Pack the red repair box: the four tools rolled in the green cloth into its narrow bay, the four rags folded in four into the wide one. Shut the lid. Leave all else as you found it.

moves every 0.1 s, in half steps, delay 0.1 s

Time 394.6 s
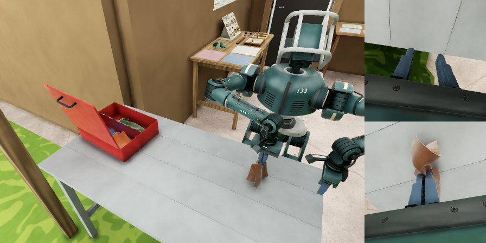C537 R577674408501600500417501556003e531616469 L632681377501600500554499584040e704611389

R430448514
R432448513e476476537
R430448514e478476538
R427454515e478482538 L500500500
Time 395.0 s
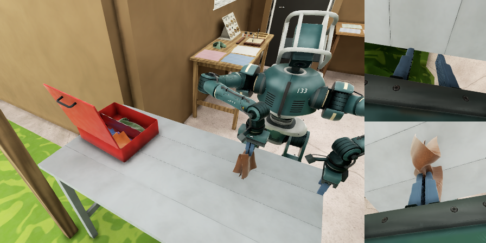C537 R562663411500600500417501556003e525612477 L632681377501600500554499584040e704611389

R425460518
R422468519
R418476521
R417484523
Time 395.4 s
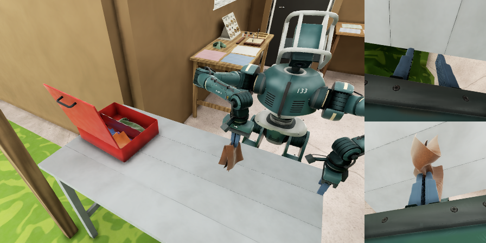C537 R546655415501600500417501556003e520611485 L632681377500600500554499584040e704612389

R419488523
R415490524e482500537
R417492523
R418490525
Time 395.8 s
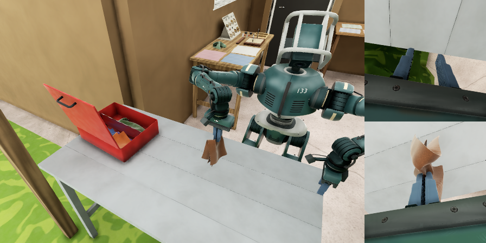C537 R528652420501600500417500556003e516611493 L632681377501600500554499584040e704612389

R416490526
R415490524
R417490523
R417490523e496498517
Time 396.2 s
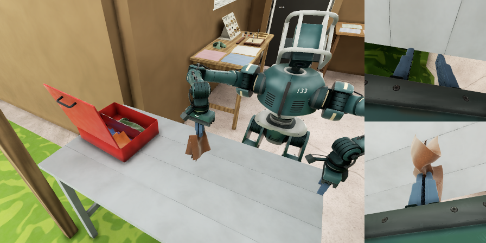C537 R510650425501600500417500556003e513613498 L632681377501600500554499584040e704612389

R417490523e498494511
R415490524
R423492523
R452496514
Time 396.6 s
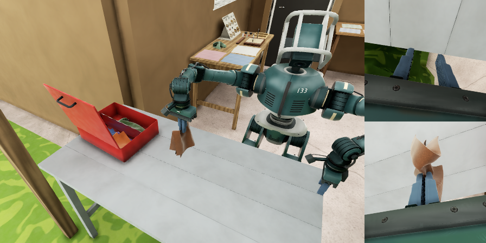C537 R492648431501600500417500556003e513612499 L632681377501600500554499584040e704611389

R484498504
hold
hold
hold
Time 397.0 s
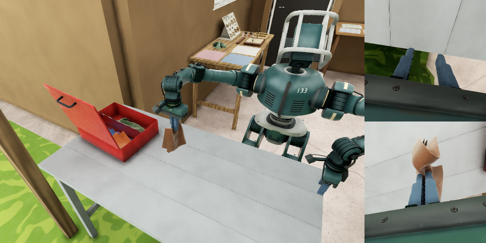C537 R488648432500600500417500556003e513612499 L632681377501600500554499584040e704611389

hold
hold
hold
hold
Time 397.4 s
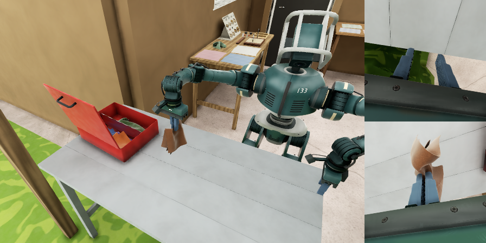C537 R488648432500600500417500556003e513612499 L632681377501600500554499584040e704611389

hold
hold
hold
hold
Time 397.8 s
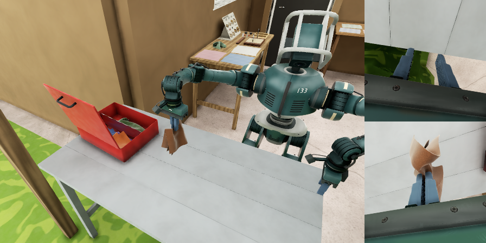C537 R488648432500600500417500556003e513612499 L632681377501600500554499584040e704611389

hold
hold
hold
hold
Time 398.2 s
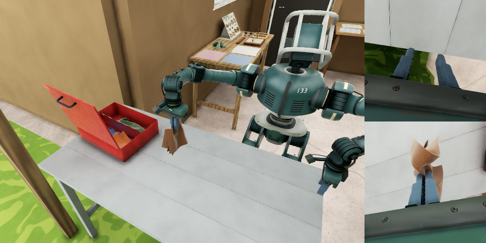C537 R488648432500600500417500556003e513612499 L632681377501600500554499584040e704611389

hold
hold
hold
hold
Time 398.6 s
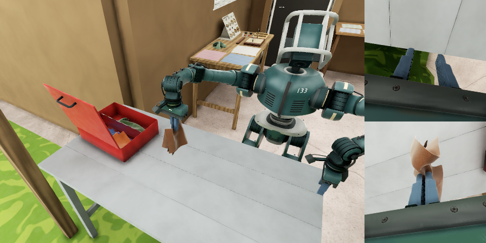C537 R488648432500600500417500556003e513612499 L632681377501600500554499584040e704611389

hold
hold
hold
hold
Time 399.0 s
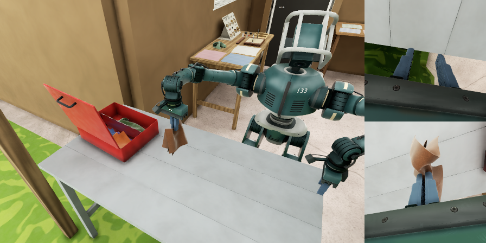C537 R488648432500600500417500556003e513612499 L632681377501600500554499584040e704611389

E496499
E476498
E445495
E414493
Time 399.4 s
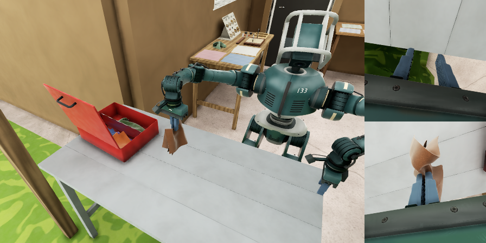C537 R488648432500600500417500556003e513612499 L632681377501600500554499584040e704611389

E395491
E395491
E416492
hold
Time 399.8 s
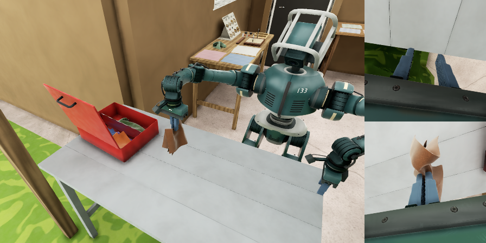C537 R488648432500600500417500556003e513612499 L632681377501600500554499584040e704611389

hold
hold
hold
hold
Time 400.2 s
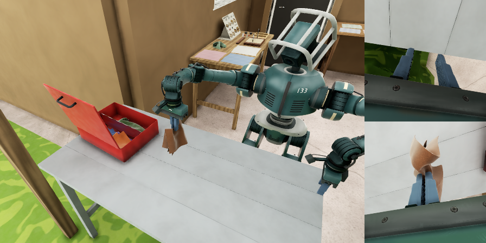C537 R488648432500600500417500556003e513612499 L632681377501600500554499584040e704611389

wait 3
B500498500
B500496500
B501493500
B501490500
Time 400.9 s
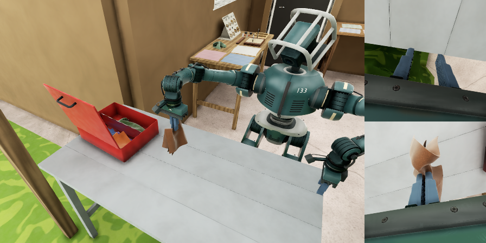C537 R487648432500600500417500556003e512612500 L631681377501600500554499584040e703611390

B501488500
B501486500
B501483500
B501481500
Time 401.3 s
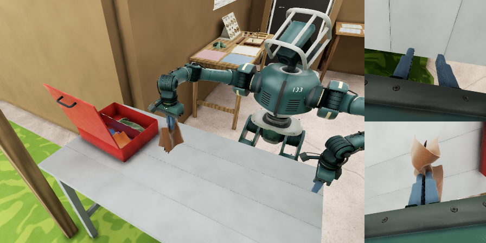C537 R482648435500600500417500556003e506612503 L626681380500600500554499584040e698611393

B501478500
B502476500
B502474500
B502472500
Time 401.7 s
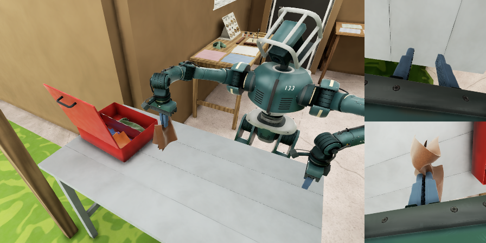C537 R474648440500600500417500556003e497612508 L618681385501600500554499584040e689611398

B502471500
B502469500
B502467500
B502465500
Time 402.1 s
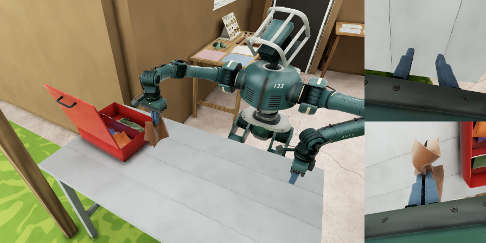C537 R462648446500600500417500556003e486612514 L607682391501600500554499584040e677611405

B502464500
B502463500
B503462500
B503462500
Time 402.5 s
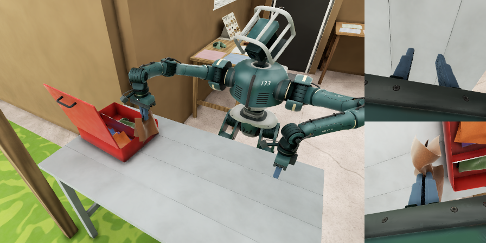C537 R449648454500600500417500556003e472612522 L593681399501600500554499584040e663611412

B503461500
B502460499
B502460499
B503459500
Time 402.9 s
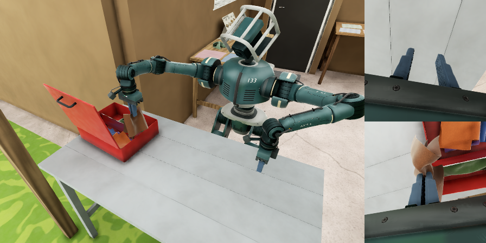C537 R434648462500600500418500557003e457612531 L578682407501600500554499584040e648611421

B503459500
B503460500
B503460500
B503460500
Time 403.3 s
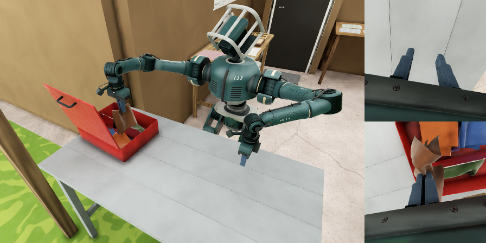C537 R418648471500600500418500557003e442612539 L563681416501600500554499584040e633611429

B502461500
B502462500
B502463500
B503464500
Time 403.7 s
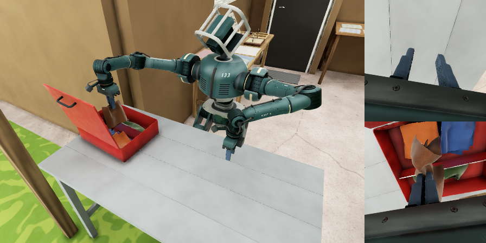C537 R404648479500600500418500557003e427612548 L548681424501600500554499584040e618611437

B503465500
B502467500
B502468500
B502470500
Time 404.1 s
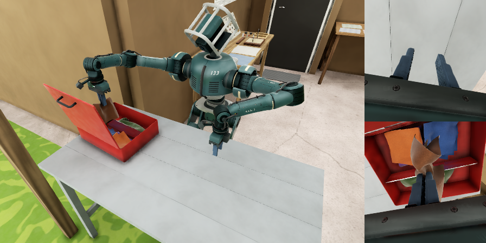C537 R391648486500600500418500557003e415612555 L535681431501600500554499584040e606611445

B502472500
B501474500
B501476500
B502478500
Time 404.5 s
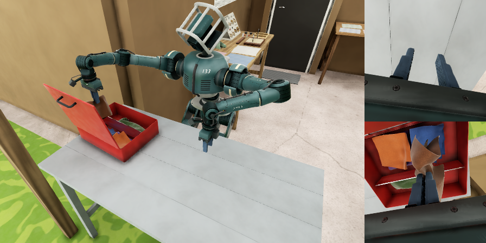C537 R380648492500600500418500557003e405612560 L525681437501600500554499584040e596611450

B502480500
B501482500
B501485500
B501488500
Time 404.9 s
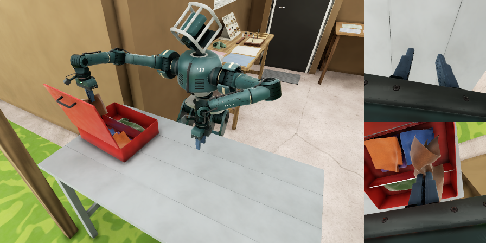C537 R373648496500600500418500557003e398612564 L517681441501600500554499584040e589611454

B501490500
B500493500
B500495500
hold
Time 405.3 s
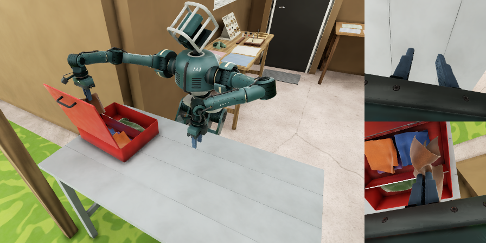C537 R370648498500600500418500557003e395612566 L514681443501600500554499584040e586611456

hold
hold
hold
hold
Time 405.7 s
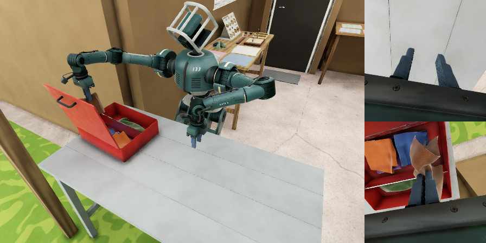C537 R370648498500600500418500557003e395612566 L514681443501600500554499584040e586611456

hold
hold
hold
hold
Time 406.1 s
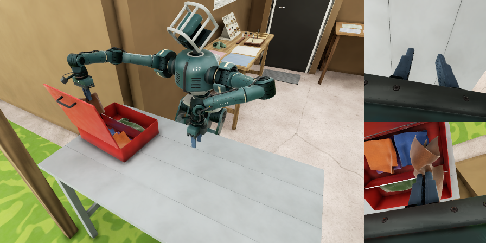C537 R370648498500600500418500557003e395612566 L514681443501600500554499584040e586611456

hold
hold
hold
hold
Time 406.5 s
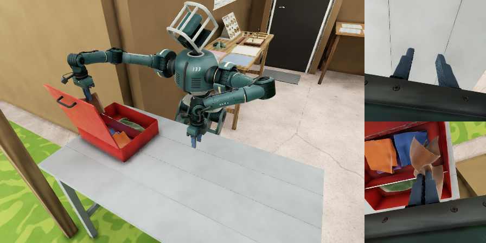C537 R370648498500600500418500557003e395612566 L514681443501600500554499584040e586611456

hold
hold
hold
hold
